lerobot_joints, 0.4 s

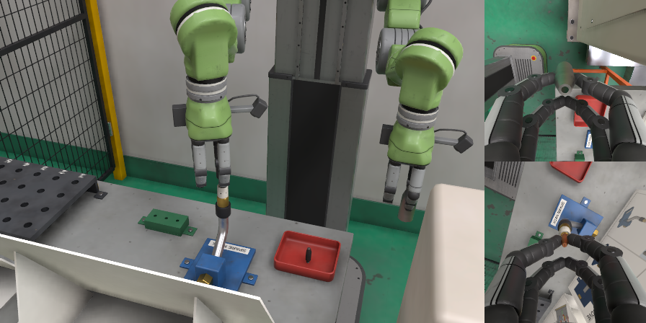R joints -16 11 61 42 117 152 105, 560 -56 188, 0 0 -100, 88 47 0, 4, tips 17 -10 146, 18 10 147, -18 4 146, -18 -6 146. L joints 8 -31 74 70 118 150 -70, 429 247 126, 0 0 -100, 100 0 0, 19, tips 18 16 145, 18 -19 145, -18 -4 145, -18 5 145. Torso joints 825. Base. Camera 1146 204 627, -80 -28 -54, -33 95 -1
{"right_j1.pos": -16.5, "right_j2.pos": 11.4, "right_j3.pos": 60.6, "right_j4.pos": 42.3, "right_j5.pos": 116.7, "right_j6.pos": 151.6, "right_j7.pos": 105.2, "right_grip.pos": 3, "right_thumb_x.pos": 17.1, "right_thumb_y.pos": -10.3, "right_thumb_z.pos": 146.1, "right_index_x.pos": 18.4, "right_index_y.pos": 9.6, "right_index_z.pos": 146.5, "right_middle_x.pos": -18.4, "right_middle_y.pos": 4.4, "right_middle_z.pos": 145.8, "right_ring_x.pos": -18.4, "right_ring_y.pos": -5.9, "right_ring_z.pos": 145.5, "left_j1.pos": 8.0, "left_j2.pos": -31.0, "left_j3.pos": 74.4, "left_j4.pos": 70.4, "left_j5.pos": 117.9, "left_j6.pos": 150.4, "left_j7.pos": -69.8, "left_grip.pos": 15, "left_thumb_x.pos": 18.5, "left_thumb_y.pos": 16.2, "left_thumb_z.pos": 145.5, "left_index_x.pos": 18.4, "left_index_y.pos": -18.6, "left_index_z.pos": 145.0, "left_middle_x.pos": -18.4, "left_middle_y.pos": -4.2, "left_middle_z.pos": 145.0, "left_ring_x.pos": -18.4, "left_ring_y.pos": 4.6, "left_ring_z.pos": 144.8, "t1.pos": 824.5, "forward.pos": 0.0, "left.pos": 0.0, "turn_left.pos": 0.0}

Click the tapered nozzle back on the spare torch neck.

{"right_j1.pos": -16.4, "right_j2.pos": 10.0, "right_j3.pos": 62.3, "right_j4.pos": 42.0, "right_j5.pos": 116.5, "right_j6.pos": 151.8, "right_j7.pos": 117.1, "right_grip.pos": 4, "right_thumb_x.pos": 17.1, "right_thumb_y.pos": -12.1, "right_thumb_z.pos": 146.2, "right_index_x.pos": 18.4, "right_index_y.pos": 10.6, "right_index_z.pos": 146.6, "right_middle_x.pos": -18.4, "right_middle_y.pos": 5.7, "right_middle_z.pos": 146.0, "right_ring_x.pos": -18.4, "right_ring_y.pos": -7.2, "right_ring_z.pos": 145.6, "left_j1.pos": 7.9, "left_j2.pos": -30.5, "left_j3.pos": 73.7, "left_j4.pos": 71.0, "left_j5.pos": 117.2, "left_j6.pos": 151.2, "left_j7.pos": -70.5, "left_grip.pos": 3, "left_thumb_x.pos": 18.5, "left_thumb_y.pos": -17.1, "left_thumb_z.pos": 126.3, "left_index_x.pos": 17.4, "left_index_y.pos": 29.1, "left_index_z.pos": 109.3, "left_middle_x.pos": -18.4, "left_middle_y.pos": 39.0, "left_middle_z.pos": 106.4, "left_ring_x.pos": -18.4, "left_ring_y.pos": -38.5, "left_ring_z.pos": 106.3, "t1.pos": 824.5, "forward.pos": 0.1, "left.pos": 0.2, "turn_left.pos": 0.0}
